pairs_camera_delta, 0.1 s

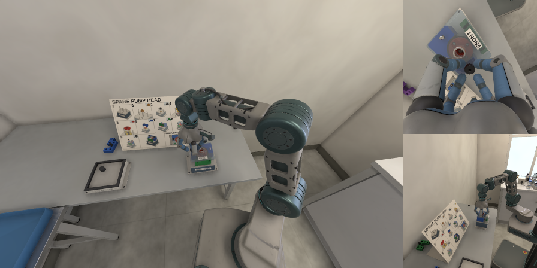R -43 67 651, 0 67 75, -97 18 -16, 32, tips 0 -26 157, 25 0 157, 0 25 157, -25 0 157. Base. Head 12 49. Camera 1539, 0 -66 -75

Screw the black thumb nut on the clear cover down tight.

position x=+0 y=+0 z=+0 rotation rx=+0.3 ry=-18.1 rz=-20.6 grip=+1 thumb thumb_x=+0 thumb_y=+0 thumb_z=+0 index index_x=+0 index_y=+0 index_z=+0 middle middle_x=+0 middle_y=+0 middle_z=+0 ring ring_x=+0 ring_y=+0 ring_z=+0 | base forward=+0 left=+0 turn_left=+0.0
